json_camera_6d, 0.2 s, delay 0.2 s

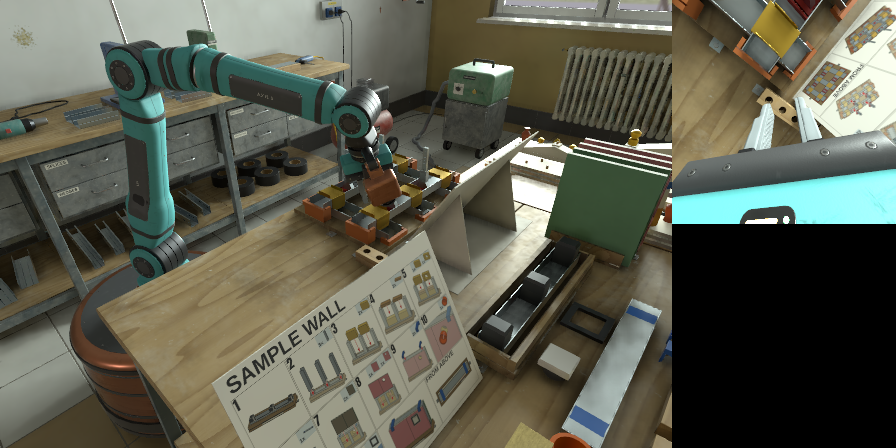R 89 -69 1010, 20 72 67, 96 -27 0, 29. Base. Camera 664, -4 -84 -53
{"arm": {"position": [0.089, -0.069, 1.010], "rotation": [-0.175, -0.642, 0.747, 0.964, -0.267, -0.004], "gripper": 0.029}, "base": [0.000, 0.000, 0.000]}

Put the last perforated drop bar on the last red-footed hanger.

{"arm": {"position": [0.107, -0.045, 0.980], "rotation": [0.176, -0.715, 0.676, 0.958, -0.033, -0.285], "gripper": 0.029}, "base": [0.000, 0.000, 0.000]}
